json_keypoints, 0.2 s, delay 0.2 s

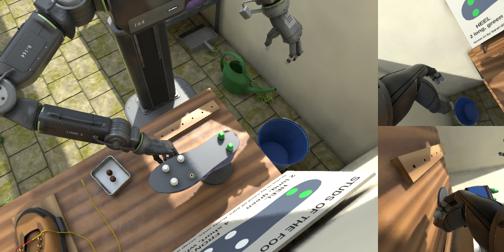R 486 -187 47, 57 -5 -82, 9 100 0, 10, tips 13 29 104, 20 54 105, 5 48 104, -8 35 47, -18 35 43. L 450 206 286, 0 0 -100, -95 -32 0, 53, tips 13 -7 104, 20 -72 106, 5 -72 105, -8 -34 55, -18 -33 50. Base. Camera 762 -246 864, -39 20 -90, 52 86 -4
{"right": {"points": [418.1, -181.8, 145.6, 484.8, -202.3, 46.9, 487.5, -172.6, 47.0], "thumb": [12.6, 28.8, 103.7], "index": [20.4, 54.2, 104.9], "middle": [5.2, 48.3, 104.3], "ring": [-8.3, 35.4, 47.3], "little": [-18.3, 34.7, 42.7]}, "left": {"points": [449.3, 206.1, 406.0, 415.2, 194.0, 285.9, 484.1, 217.4, 286.0], "thumb": [12.9, -6.7, 104.3], "index": [20.2, -72.1, 105.6], "middle": [5.5, -72.0, 105.2], "ring": [-8.4, -33.9, 55.4], "little": [-18.3, -32.7, 49.7]}, "base": [0.0, 0.0, 0.000]}

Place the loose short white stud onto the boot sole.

{"right": {"points": [390.3, -183.1, 229.7, 456.8, -196.4, 130.2, 460.3, -176.8, 131.9], "thumb": [14.7, 41.8, 99.7], "index": [18.4, 44.2, 101.9], "middle": [5.2, 45.3, 103.3], "ring": [-8.3, 36.4, 46.3], "little": [-17.8, 34.1, 43.2]}, "left": {"points": [449.3, 206.1, 406.0, 415.2, 194.0, 285.9, 484.0, 217.4, 286.0], "thumb": [12.9, -6.5, 104.3], "index": [20.2, -72.2, 105.7], "middle": [5.4, -71.8, 105.1], "ring": [-8.5, -34.6, 55.2], "little": [-17.8, -32.3, 49.5]}, "base": [0.1, 0.1, 0.000]}
